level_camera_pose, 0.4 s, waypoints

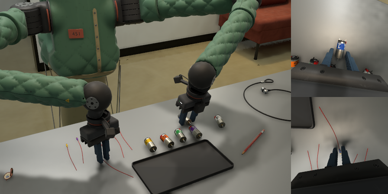R -125 687 836, 5 100 -6, -75 0 -66, 13. L 157 682 1044, -13 97 22, 86 0 51, 38. Camera 700, 0 49 87, 100 -1 0
R469672459505600494425500434013 L539671511487597522586500551038

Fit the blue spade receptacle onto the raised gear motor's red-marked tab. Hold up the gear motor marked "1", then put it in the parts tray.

R469672459505600494425500434000 L539671511487597522586500551000
